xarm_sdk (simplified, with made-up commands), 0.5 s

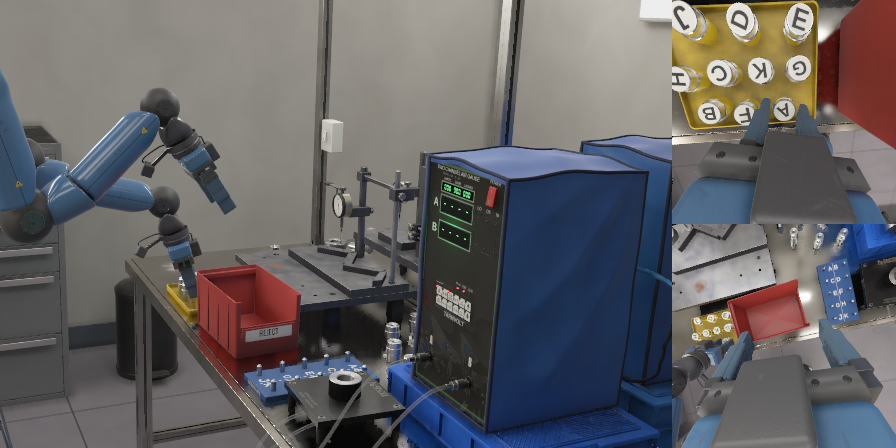R 544 -244 324, 53 -10 -84, -19 -98 0, 94. L 601 13 49, 29 -11 -95, -36 -93 0, 39. Base. Camera -207 -1783 707, 54 81 -24, 83 -55 4
right.set_servo_cartesian([543.7, -244.3, 323.6, 179.9, -32.6, -10.9])
right.set_gripper_position(850)
left.set_servo_cartesian([600.9, 13.3, 49.3, 180.0, -17.9, -21.1])
left.set_gripper_position(349)
base.move(0.0, 0.0, 0.0)

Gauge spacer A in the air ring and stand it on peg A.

right.set_servo_cartesian([543.8, -244.3, 323.5, 179.9, -32.6, -10.9])
left.set_servo_cartesian([601.3, 13.2, 48.8, 180.0, -17.9, -21.1])
left.set_gripper_position(0)
